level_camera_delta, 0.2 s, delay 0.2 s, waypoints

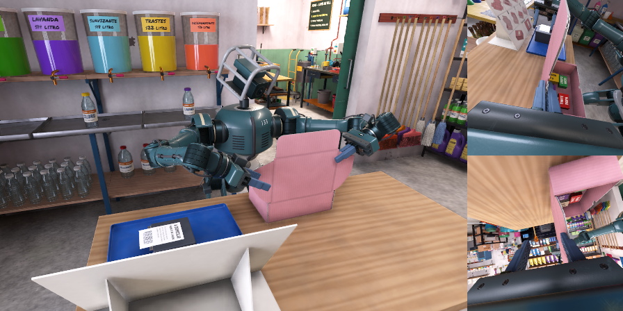R 79 385 696, 83 49 28, -32 1 95, 60. L 346 371 829, -82 49 -28, -32 1 95, 2. Base. Camera 1429, 0 40 92, 100 0 0

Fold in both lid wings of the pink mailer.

R524500554500502501490 L500500500500498500498 B500500500
